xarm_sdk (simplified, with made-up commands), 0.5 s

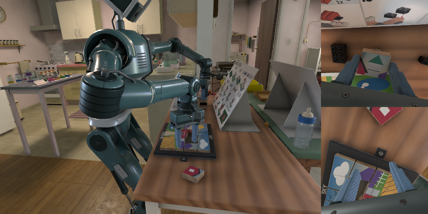R 321 -270 70, -3 5 -100, -85 -53 -1, 57. L 438 286 80, 0 1 -100, -32 -95 -1, 57. Base. Camera 319 -878 405, -13 94 -32, 99 13 -5
right.set_servo_cartesian([321.2, -270.0, 70.4, -179.7, 3.3, -57.8])
right.set_gripper_position(437)
left.set_servo_cartesian([437.7, 286.3, 80.0, -179.5, 0.5, -18.8])
left.set_gripper_position(438)
base.move(0.0, 0.0, 0.0)

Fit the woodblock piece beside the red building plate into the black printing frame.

right.set_servo_cartesian([332.9, -336.3, 67.5, -180.0, 1.6, -40.8])
left.set_servo_cartesian([416.6, 144.2, 79.8, -179.8, 0.5, -13.7])
left.set_gripper_position(419)
base.move(-0.2, 0.1, 0.0)
